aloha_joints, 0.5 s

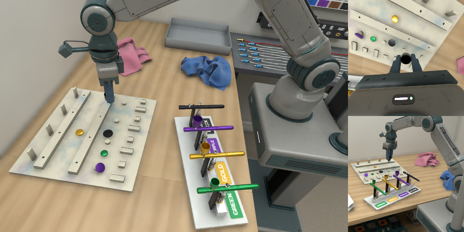R joints -17 43 -2 73 2 64 -13, 655 172 916, 1 1 -100, 47 -88 0, 27. Torso joints 453. Base. Camera 441 654 1341, 3 -72 -70, -99 -13 9
[-0.298, 0.744, -0.033, 1.275, 0.031, 1.111, -0.232, 0.25, 0.453, 0.000, 0.000, 0.000]

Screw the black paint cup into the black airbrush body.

[-0.170, 0.533, 0.195, 1.544, -0.111, 1.077, -1.061, 0.00, 0.453, 0.000, 0.000, 0.000]
